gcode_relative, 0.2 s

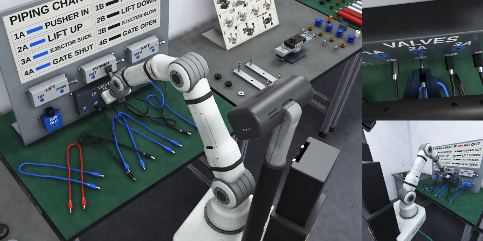R 691 -130 71, 47 -13 -87, -27 -96 0, 11. Base. Camera -219 809 1222, 37 -62 -69, -83 -55 4

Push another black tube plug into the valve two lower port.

G91 G1 X4.6 Y-1.1 Z0.5 A0.0 B0.0 C0.0 S0.0
